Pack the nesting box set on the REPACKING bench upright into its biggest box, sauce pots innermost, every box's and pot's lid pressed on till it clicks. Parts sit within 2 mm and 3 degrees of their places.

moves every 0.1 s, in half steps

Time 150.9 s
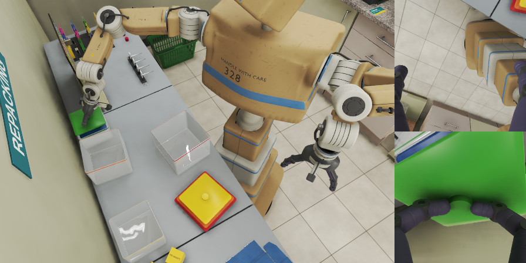C556 R367745436453588502497500400021t500481631i500519631e416654478 L575691338500600500415500553126t500575646i500426647e629609345

Rt500519487i500471480
Rt500516490i500475485
Rt500512493i500480489
Ri500481490
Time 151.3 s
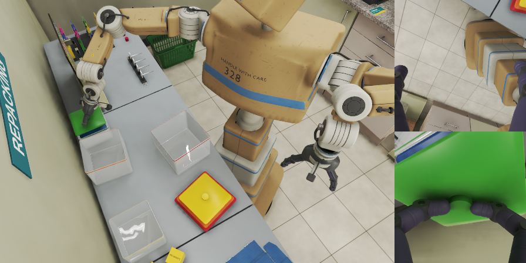C556 R367745436453588502497500400021t500481630i500519631e416654478 L575691338500600500415500553126t500575646i500426647e629609345

R505496498
R508494498
R507494499
hold
hold
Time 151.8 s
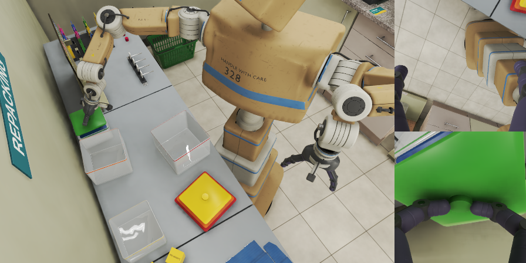C556 R368745435453588502497500400021t500481630i500519631e416654478 L575691338500600500415500553126t500575646i500426647e629609345

R503510502
R504522500497500501500
R504522500
R503518502
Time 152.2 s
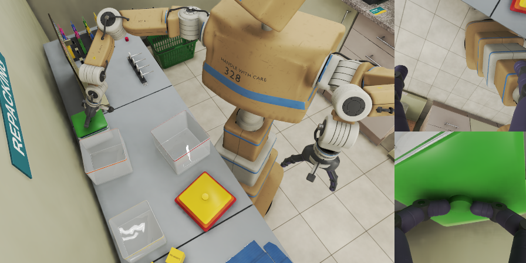C556 R368749435453588501497499400021t500481630i500519631e416656477 L575691338500600500415500553126t500575646i500426647e629609345

R502514501
R502512501t500513493i500479488
R499516502t500515491i500476485
R499522502t500517490i500473482
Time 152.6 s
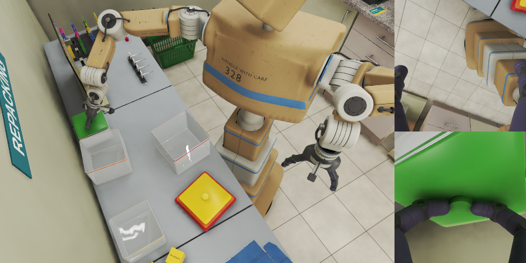C556 R368751435452588501497499400021t500481629i500519630e416657476 L576691338500600500415500553126t500575646i500426647e629609345

Rt500520489i500471480
Rt500522488i500468478
Rt500524486i500466475
hold
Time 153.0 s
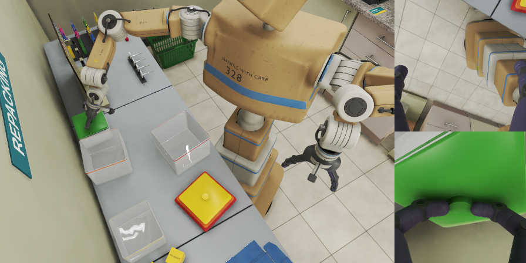C556 R368751435453588501497499400022t500480629i500519630e416657476 L576691338500600500415500553126t500575646i500426647e628609345

hold
R501506503
R503492502
R503472502
R503446502t500523484i500466472e499474513
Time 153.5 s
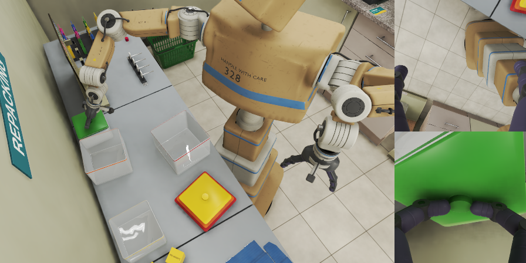C556 R368749435453588501497499400021t500481631i500519631e416656477 L575691338500600500415500553126t500575646i500426647e628609345

R505416503e498464515
R506396501e501460514
R506390501
R505390498
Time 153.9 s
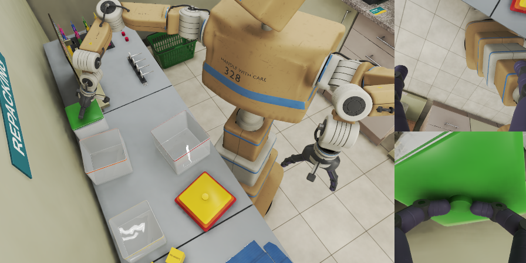C556 R368729435453588500497499400021t500481631i500519631e417648482 L575691338500600500415500553126t500575646i500426647e629609345

R508402493502498501500
R516418484502492501500
R534446469500480500500e504468493
R549472454500470500500
